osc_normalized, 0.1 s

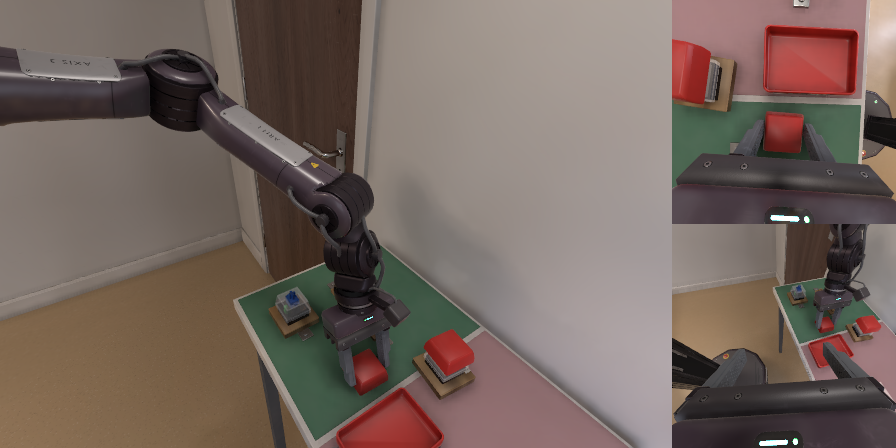R 359 -139 220, 12 75 -65, 99 -7 10, 110. L 551 38 24, 4 -31 -95, -99 -15 0, 55. Camera 373 -240 529, 32 76 -56, 93 -37 2

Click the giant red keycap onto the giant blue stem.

[0.000, 0.000, 0.000, 0.000, 0.000, 0.000, -1.00, 0.000, -0.001, 0.038, 0.000, 0.000, 0.000, 0.16]
